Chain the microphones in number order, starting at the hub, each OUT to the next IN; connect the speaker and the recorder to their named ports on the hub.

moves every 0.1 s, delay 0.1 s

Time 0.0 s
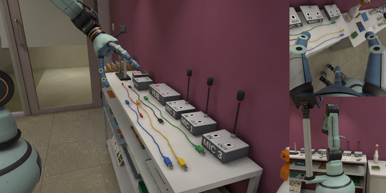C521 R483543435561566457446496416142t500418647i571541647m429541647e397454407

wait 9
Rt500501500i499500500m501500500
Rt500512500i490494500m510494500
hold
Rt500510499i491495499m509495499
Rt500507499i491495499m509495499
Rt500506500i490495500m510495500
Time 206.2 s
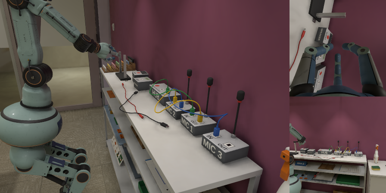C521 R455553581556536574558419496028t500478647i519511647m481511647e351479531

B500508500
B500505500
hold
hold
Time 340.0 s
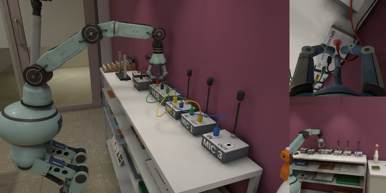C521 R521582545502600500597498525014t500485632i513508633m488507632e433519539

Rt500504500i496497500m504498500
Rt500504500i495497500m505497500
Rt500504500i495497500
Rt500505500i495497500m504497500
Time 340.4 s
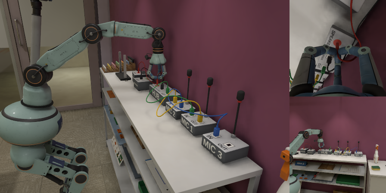C521 R521582545502600500597498525003t500489632i508505633m493504633e433519539

Rt500501500i495497499m503499499
Rt500501499i498499498m502499498
Rt500505497i493496495m507496495
hold
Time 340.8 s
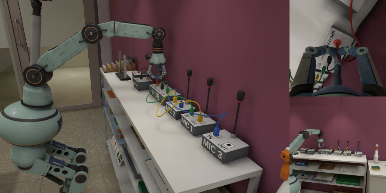C521 R521582545502600500597498525001t500490633i507504634m493503634e433519539

hold
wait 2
R499501500
R499502500
R499506500
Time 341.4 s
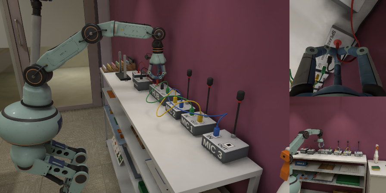C521 R520582545502600500597498525001t500491633i507504634m493503634e433519539

R500511500
R500515501
R501518501
R500519500
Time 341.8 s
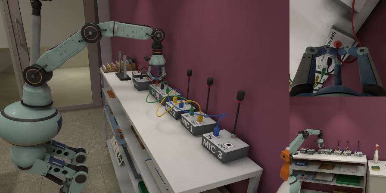C521 R520584545502600500597498525001t500491632i507504633m493504633e433519539

R500521499
R501518499t500506497i491494495m509495494
hold
Rt500507496i490494494m511494494
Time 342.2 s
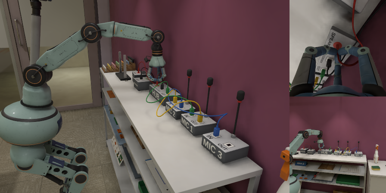C521 R520586545503600500597497525003t500490632i508505632m492505632e433519540

Ri489493493m511493493
Rt500508496i488493493m512493493
R500512499i487492492m513492492
R500508499
R500504499t500503497i494496495m507496495
R500500499t500493500i505503499m495503499
Rt500486502i513507500m487507500
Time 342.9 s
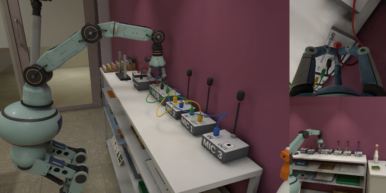C521 R520585545502600500597498525002t500490632i508505633m492505633e433519539

R500499500t500484503i515508501m485508501
R501498500t500491500i511506501m486508501
R500497499i505503500m490506500
R493492497i501501500m493504500
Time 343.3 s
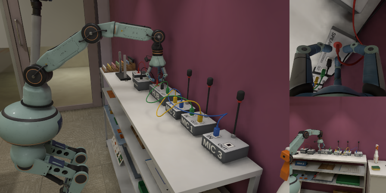C521 R520585545502600500597498525032t500475634i521512633m480512632e433519539

R485485495
R478476493m498500500
R472472491m500499500
R465474488502500496500m503498500
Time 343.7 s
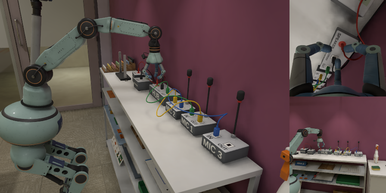C521 R515579543502600500597498525038t500475633i522513633m473516632e427511539

R460481487503500492500m505498500
R455486485504501490500m504498500
R456490486504500489500
R462482487504500489500
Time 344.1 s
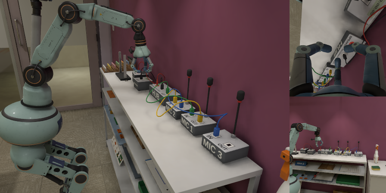C521 R498570538513599504596486525035t500475633i522513633m477513632e405492536

R468470489503500490500
R475464492503500490500
R481465494503500491500
R487473496503500493500
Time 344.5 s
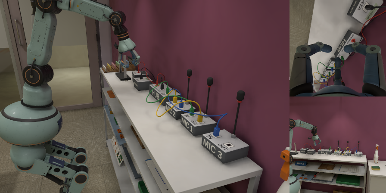C521 R484558533530595509592469524034t500475633i522513633m478513632e381482536

R492483497502500496500
R497491498
R499496499500500500500
hold
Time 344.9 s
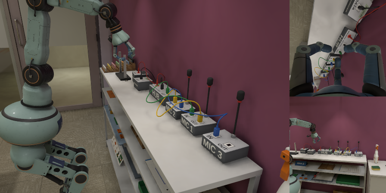C521 R480550532537592512589461523034t500475633i522513633m478513632e372480537

hold
hold
hold
hold
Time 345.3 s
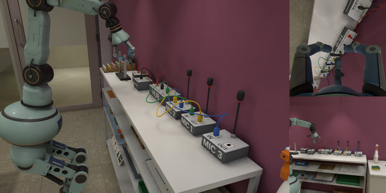C521 R480549532537592512589461523034t500475633i522513633m478513632e372480537

hold
hold
hold
hold
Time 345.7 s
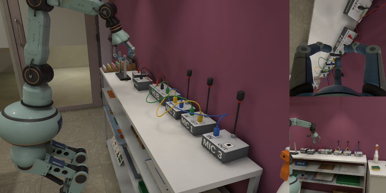C521 R480549532537592512589461523034t500475633i522513633m478513632e372480537

done
